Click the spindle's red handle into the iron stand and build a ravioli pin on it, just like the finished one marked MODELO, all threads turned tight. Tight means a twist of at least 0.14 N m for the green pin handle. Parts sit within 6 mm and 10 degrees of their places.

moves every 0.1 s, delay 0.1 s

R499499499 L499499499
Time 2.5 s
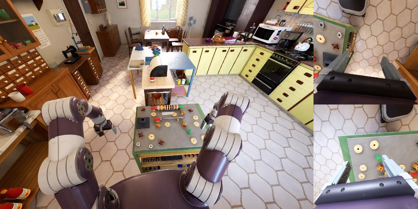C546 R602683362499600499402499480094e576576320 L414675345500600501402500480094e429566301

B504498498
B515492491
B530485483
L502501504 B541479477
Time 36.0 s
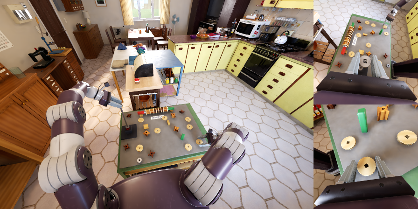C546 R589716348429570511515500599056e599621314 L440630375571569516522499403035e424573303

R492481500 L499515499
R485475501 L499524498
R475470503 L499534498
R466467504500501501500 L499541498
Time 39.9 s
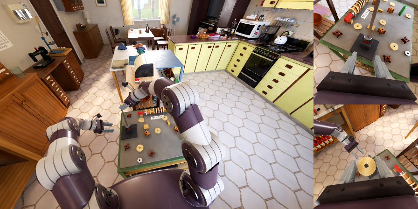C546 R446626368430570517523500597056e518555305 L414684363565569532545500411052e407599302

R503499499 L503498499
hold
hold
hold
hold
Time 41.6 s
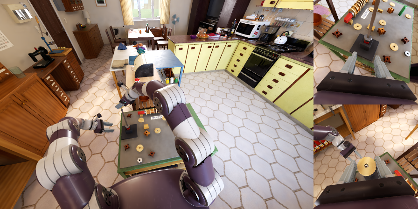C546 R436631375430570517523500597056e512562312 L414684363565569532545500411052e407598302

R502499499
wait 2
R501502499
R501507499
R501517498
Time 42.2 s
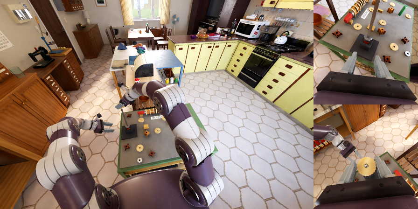C546 R436632375430570517523500597056e511563312 L414684363565569532545500411052e407598302

R501528498
R502540499
R502547499
R502550499
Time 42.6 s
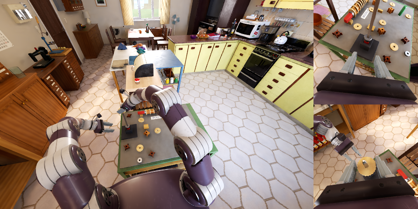C546 R436648375430570516523500597056e509570316 L414684363565569532545500411052e407598302

R502552499
R502553499
R502553499
R502552499
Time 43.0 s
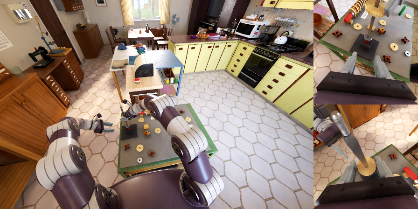C546 R436671374430570516523500597056e505584321 L414684363565569532545500411052e407598302

R502549499e492536511
R502542499e493532510
R502533499
R502520499
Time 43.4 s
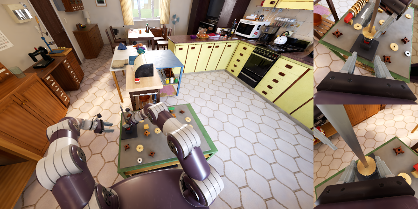C546 R436689374430570516523500597056e503598325 L414684363565569532545500411052e407598302

R501509499500500500517
R501503499
hold
hold
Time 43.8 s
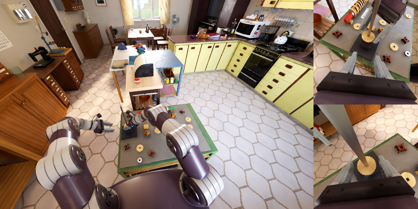C546 R436692374431570516523500597073e503600326 L414684363565569532545500411052e407598302

R501498499 L502499499
L507500497500499500500
R502498499 L514500494500498500507
R506497498 L525501491500496500500
R512496497 L535503487500495500507
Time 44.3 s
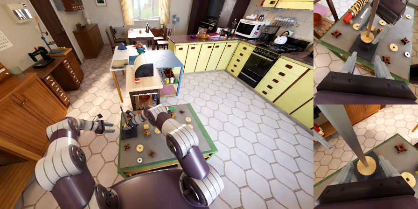C546 R437692374431570516523500597073e503599325 L418684362564569533547500412059e410595301

R521495496500501500500 L546504482500493500500
R529493497 L553505481500492500505
R540492500500503500500 L557508486500491500500
R547493505500505500500 L556511494500490500500
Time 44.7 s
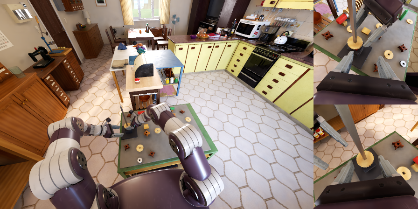C546 R446690373431570517524500597073e510594326 L437687355560569540556500417071e422589298

R552494512500506500500 L554515503500488500500
R556495519500508500500 L552518512500487500500
R558495523500509500500 L551521520500486500500
R558496524500510499500 L549520525500486500500
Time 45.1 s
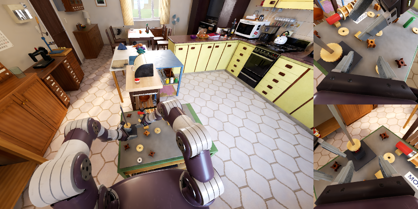C546 R468688380433570525534500594073e522590328 L460694358552570550570499429071e438593300

R558497523500510499500 L542518523500488500500
R559498522500510500500 L535515519501490500500
R559501518500511500500e519501505 L525510514501492500500e522518498
R559506512500512499500 L517505510501495499500
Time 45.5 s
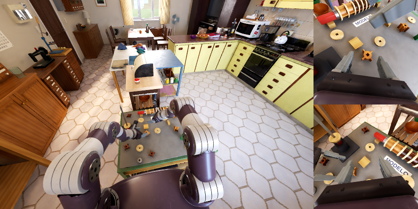C546 R492687389437570534547500588073e536589330 L476702366543570557581499441071e451601301

R560510505500512499500 L508501505501497499500
R561513501500512500500
R560516498500512500500 L500499500
R560517496500512499500
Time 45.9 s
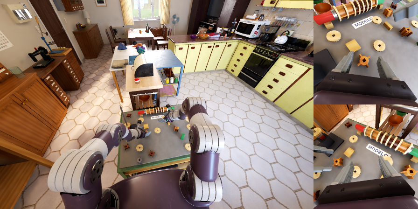C546 R518691391443570544562501579073e550592330 L479702368541570559583499444071e452602300

R560517495500513499500
R560518494500513499500
R561518494500513499500
R562517495500513500500
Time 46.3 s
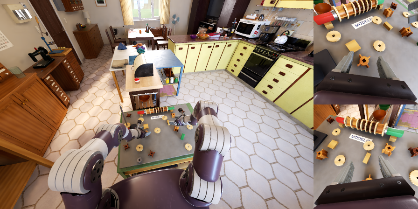C546 R543698389453570553575500566073e563597327 L479703369541570559583499444071e452602300

R560517494500513500500
R558517495500513499500
R551515496500511499500
R541512496500509499500
